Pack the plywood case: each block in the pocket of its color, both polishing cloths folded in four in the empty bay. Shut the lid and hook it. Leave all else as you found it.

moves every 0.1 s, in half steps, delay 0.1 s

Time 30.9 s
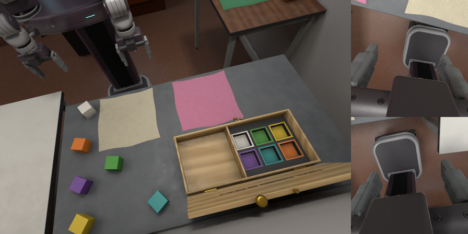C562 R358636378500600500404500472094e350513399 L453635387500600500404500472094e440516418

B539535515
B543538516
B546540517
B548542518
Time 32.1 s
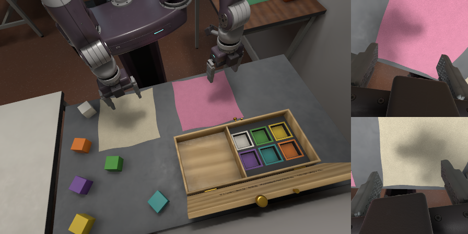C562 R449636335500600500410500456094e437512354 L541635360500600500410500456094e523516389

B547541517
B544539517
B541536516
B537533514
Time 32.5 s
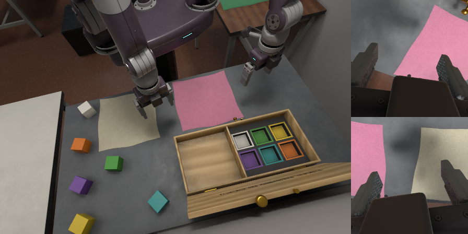C562 R478636325500600500413500452094e465512344 L568635355499600500413500452094e549516383

B533529512
B529525510
B525521509
B519517507
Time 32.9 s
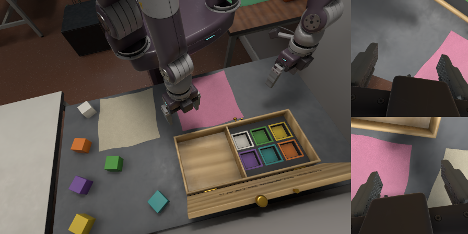C562 R498636320500600500414500449094e483512338 L587635352499600500414499449094e566516379

B514512505
B509507503
hold
hold
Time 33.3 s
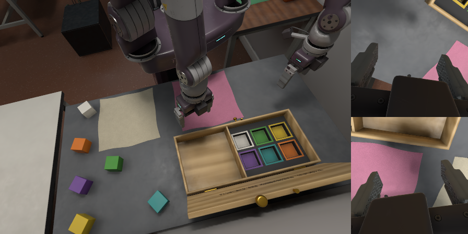C562 R504636318500600500415500448094e489512336 L593635351499600500415499448094e572516378

hold
hold
hold
R484502491500498500497 L504498505500506500500
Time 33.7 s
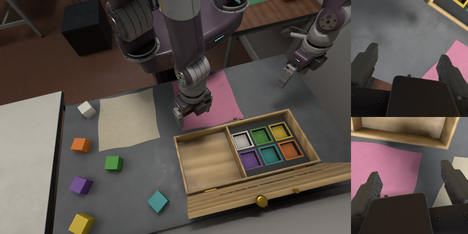C562 R503636318500600500415500448094e489513335 L592635351500600500415500448094e572516378

R464504482500494500500 L504496512500514500500
R443506470500488500493 L502494518500522500500
R425508460500486500490 L504494522500528500500
R414510455500484500500 L509494526500532500500
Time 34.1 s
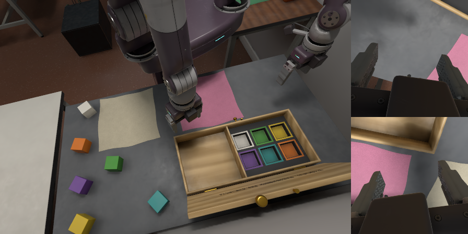C562 R492638311501600501419501441081e482514329 L593634355499600500407499462094e573515380

R411510456499484502500 L509494528500532500500
R410510457499484502500 L509494528501532498500
R408510458499484502500 L509494526501534498500
R405510458498484503500 L508494527500534500500
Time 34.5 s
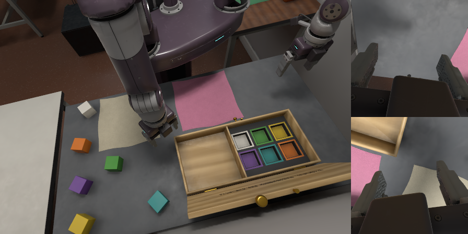C562 R472640301501600501427502432081e468516322 L596633361500600500401500487094e574514384

R406512460498482503500 L509494528500534500500
R406512460499482502500 L509492528500534500500
R406510460499484502500 L509494528501532498500
R405510461498484503500 L509494528501532498500
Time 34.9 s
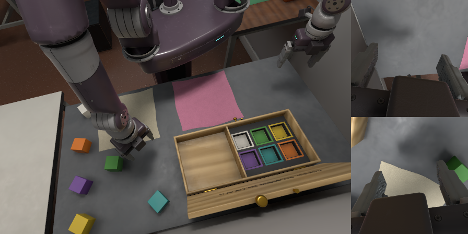C562 R451643292501600501436502423081e454520317 L598632366500600500401500513094e575512388

R404510460498484503500 L509494528500534500500
R406510460499484502500 L509494528500534500500
R406510460499482502500 L509494528501532498500
R406510460498482503500 L509494528501532498500
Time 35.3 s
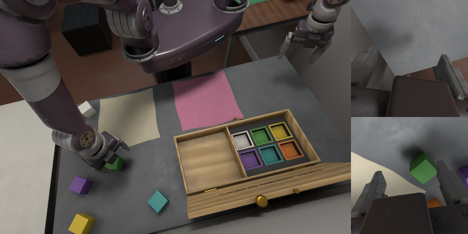C562 R431646283502600501447501415081e441526313 L600631372500600500408500539094e575511392

R406510460498484503500 L511494527500534500500
R405510461499484502500 L512494528500534500500
R406510460499484502500 L511494530500532500500
R411510460498484503500 L509494528502532501500
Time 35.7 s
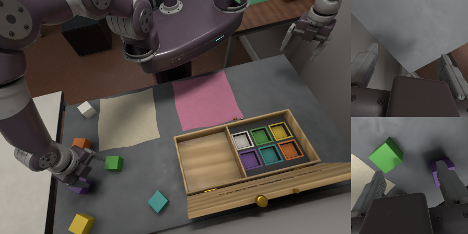C562 R410649274501600501458501409081e430535311 L602630378500600499421500561094e576510396

R417508465498484503500 L509496526503530499500
R433506473499488502500 L508496520501524498500
R452504481499492502500 L505498513500516500500
R475502490 L503498509500508500500
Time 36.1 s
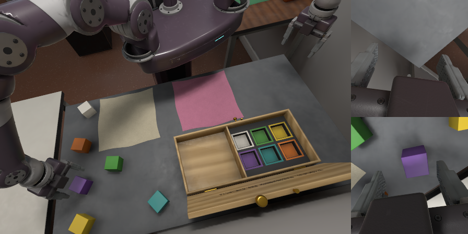C562 R395651268501600501466501406081e422543309 L604629382500600500434500575094e577510398

hold
hold
hold
hold
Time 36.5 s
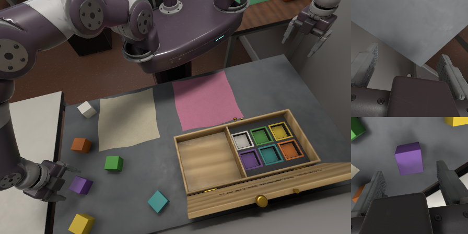C562 R394651268500600500467500406081e422544309 L604629383500600500434500576094e576510398

R501496503
R501494503 L502498504
hold
hold
hold
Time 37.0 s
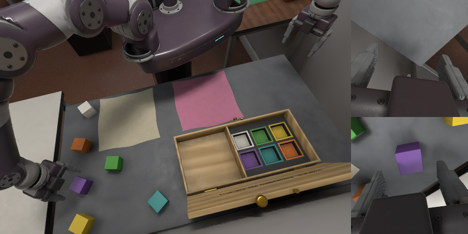C562 R394650268500600500467500406081e422544309 L604629383500600500434500576094e576509398

R498518503
R495540504
R492554504
R493560503
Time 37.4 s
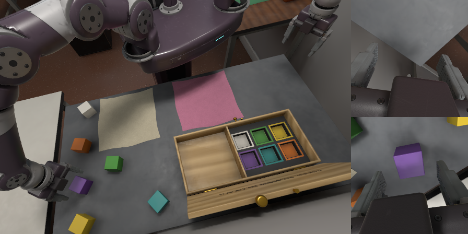C562 R393658268500600500467500406081e420550307 L604629383500600500434500576094e576509398

R496554502
R501542503
R502522504
hold
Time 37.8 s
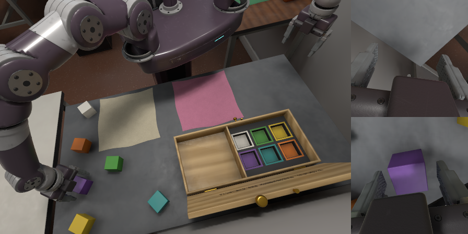C562 R393668268500600500467500406081e419558306 L604629383500600500434500576094e576509398

R501498503
R501498503500498500460 L501500503
R501498503500498500460
R501498503500500500460
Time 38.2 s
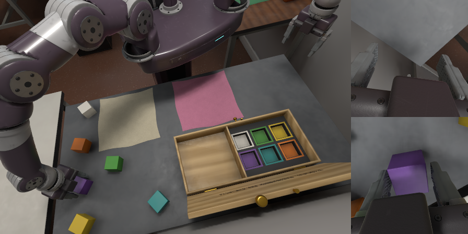C562 R393668268500600500468500405050e419558306 L604629383500600500434500576094e577510398

R502498501499500502490
R502494501499500502490
R501476503500500500490
R501452503
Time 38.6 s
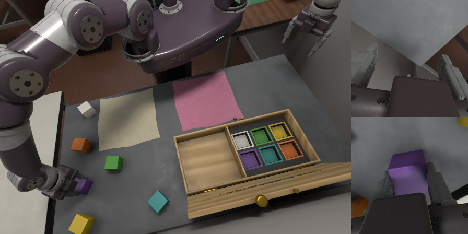C562 R393666268500600500468500405050e419556306 L604629383500600500434500576094e576510398

R502424501
R510404502
R539410507501496498500
R568430511501494498500
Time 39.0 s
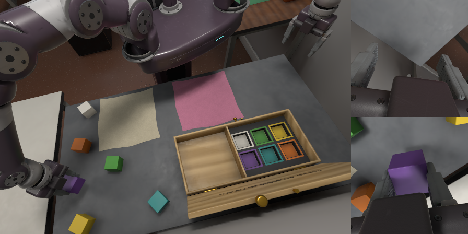C562 R396648269500600499469499405050e424541310 L604629383500600500434500576094e577510398

R592460515501492498500
R605484517501490498500
R610496517501488498500
R612498517501488498500
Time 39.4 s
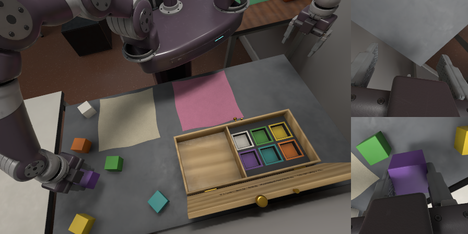C562 R418643271499600500476500403050e436531311 L604629383500600500434500576094e576510398

R610498517501490498500
R610498517500490500500
R610498517501490498500
R612498517501488498500
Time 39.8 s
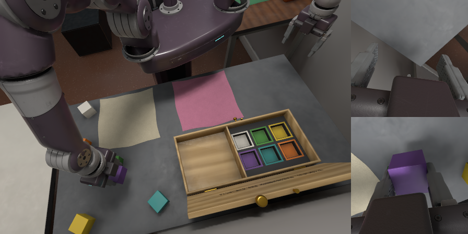C562 R442643274499600500483500401050e450527311 L604629383500600500434500576094e576509398

R611500519499488497500
R610498517499490497500
R610498517501490498500
R609498515501488498500
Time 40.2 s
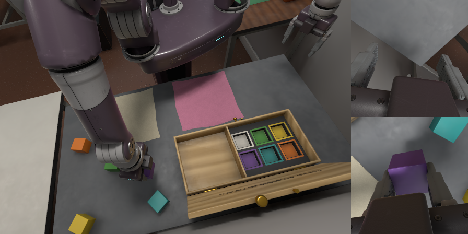C562 R467644277499600500491500400050e466525311 L604629383500600500434500576094e576509398

R609498515499488497500
R609498515499490497500
R611498516501490498500
R611500516501488498500
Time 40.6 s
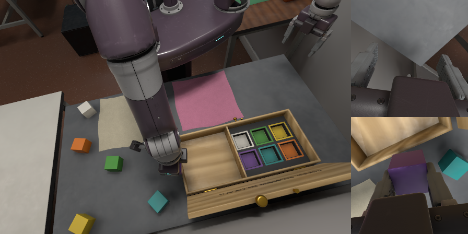C562 R491643280499600500499500400050e481526314 L604629383500600500434500576094e576509398

R609500515499488497500
R611498516499488497500
R609498515499490497500
R609498515501490498500
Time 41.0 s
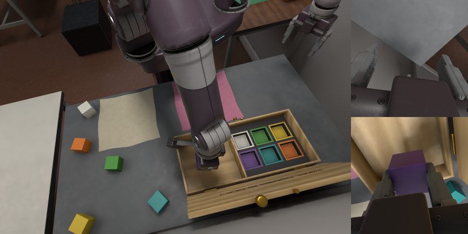C562 R515644283499600500508500400050e495529317 L604629383500600500434500576094e576509398

R611498516501488498500
R609500515499488497500
R609500515499490497500
R606506515499490497500
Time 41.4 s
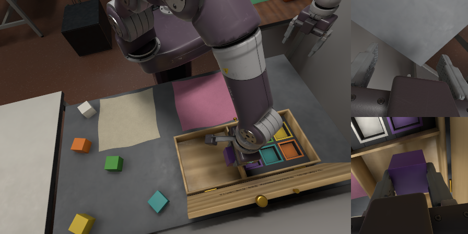C562 R540644286499600500516500401050e508535321 L604629383500600500434500576094e576509398

R587530511499490497500
R560556508499494497500
R531560504
R509550501
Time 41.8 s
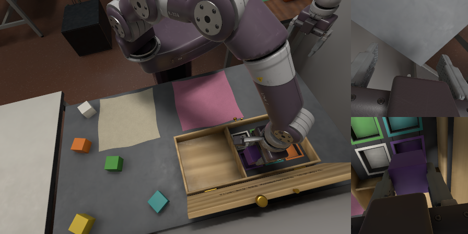C562 R554654288499600500521500402050e517547321 L605629383500600500434500576094e576509398

R499528502
hold
hold
hold
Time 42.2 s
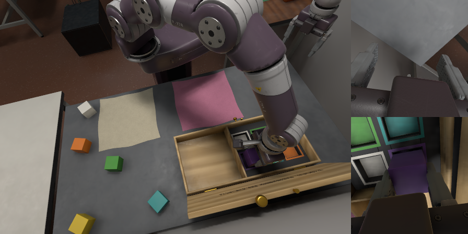C562 R554657288500600500521500402050e518550320 L604629383500600500434500576094e576509398

hold
hold
R496498499
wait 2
R497498501
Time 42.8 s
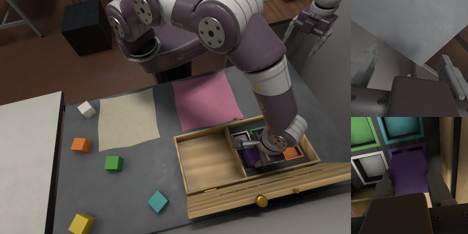C562 R554657288500600500521500402050e517550320 L604629383500600500434500576094e576509398

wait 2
R497502501500498500500
R496506502
R494508501
R494508501
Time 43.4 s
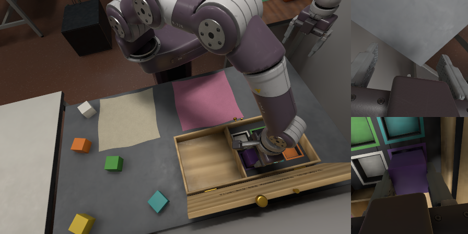C562 R553659288500600500521500402050e518551320 L604629383500600500434500576094e576509398

R497508501
R499508502
R499508502
R497510501
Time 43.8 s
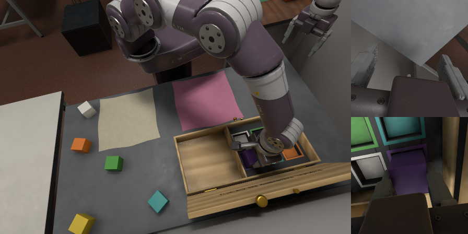C562 R553662288500600500521500402050e518552320 L604629383500600500434500576094e576509398

R497510501
R497508501
R497508501
R497508501
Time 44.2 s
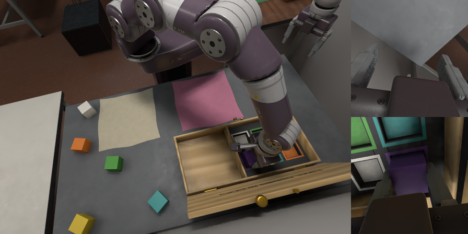C562 R553664288500600500521500402050e518554319 L604629383500600500434500576094e576509398

R499508502
R499506502
R497498501
R497498501
hold
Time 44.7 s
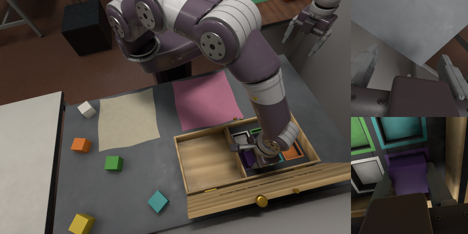C562 R553665288500600500521500402050e518555319 L604629383500600500434500576094e576509398

hold
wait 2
R499498502500500500511
hold
hold
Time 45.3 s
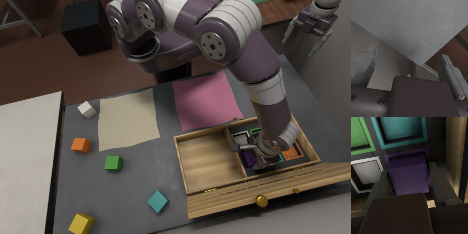C562 R553665288500600500521500402061e519555319 L604629383500600500434500576094e576509398

R497488501
R497474501
R497454501
R497436501
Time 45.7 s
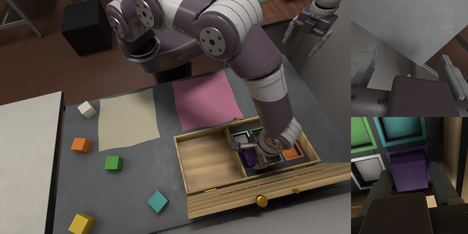C562 R553659288500600500521500402061e518551320 L604629383500600500434500576094e576509398

R496438502
R497452501
R498470499
R497488501
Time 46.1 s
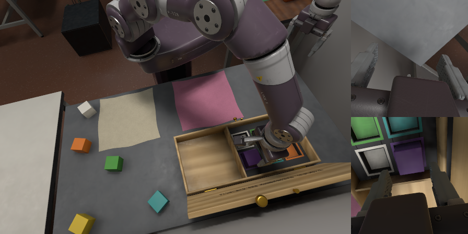C562 R553649288500600500521500402061e515543322 L604629383500600500434500576094e576509398

R499496502
hold
hold
R497498501 B502504502
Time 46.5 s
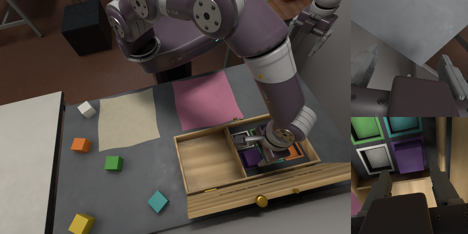C562 R553649288500600500521500402061e516543322 L604629383500600500434500576094e576509398

B508511505
B511517507
B509514506
hold
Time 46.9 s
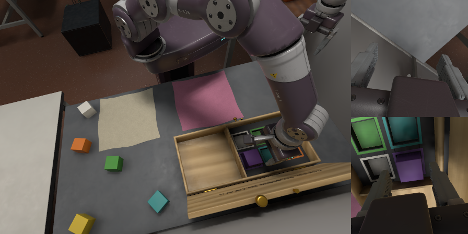C562 R562649288499600500523500403061e524543322 L612629384500600500433500574094e583510399

hold
hold
hold
hold
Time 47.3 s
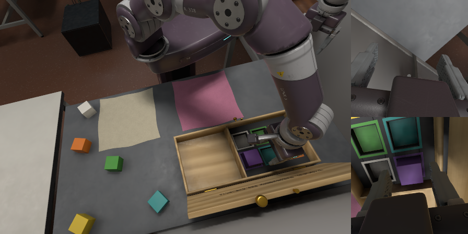C562 R561648288500600500523500403061e523543322 L611628385500600500433500574094e583509400

hold
hold
hold
hold
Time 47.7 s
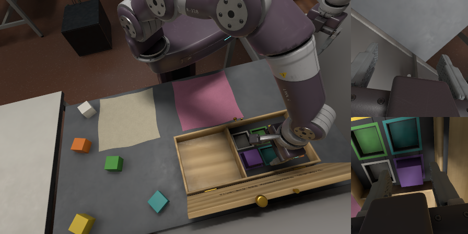C562 R562649288500600500523500403061e524543322 L612629385500600500433500574094e583509400

hold
R477500501500504500504
R453500501500506500512
R426498502500510500500
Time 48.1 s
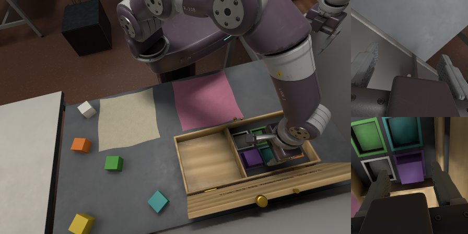C562 R557649289500600500521500402073e521541321 L612629385500600500433500574094e583509400

R403498503500514500506
R391498503500516500500
R388498503500518500500
R388500503500518500500
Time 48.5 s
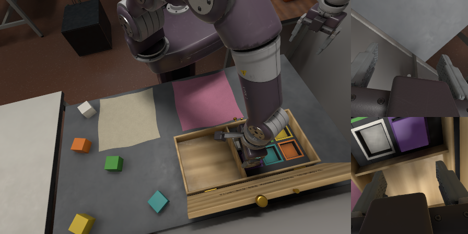C562 R535649289501600500509500400079e510533319 L611629385500600500433500574094e583509400

R388500503501516503500
R388500503501516503500
R387500505501516503500
R388500503501516503500
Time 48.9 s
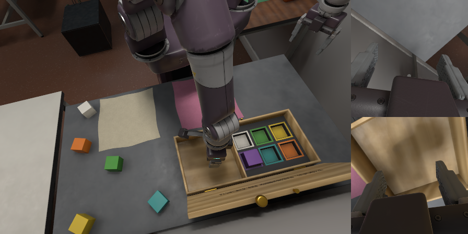C562 R511649290501600500496500400079e497528316 L612629385500600500433500574094e583509399

R388498503500516500500
R388498503500516500500
R390500504501518503500
R390500504501518503500
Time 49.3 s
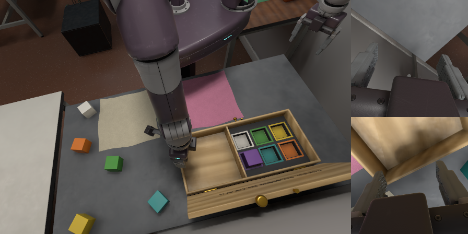C562 R486649290501600500484500401079e481526314 L611629385500600500433500574094e583510399

R387500505501516503500
R389500509501516503500
R390500511501516503500
R391500517499516502500
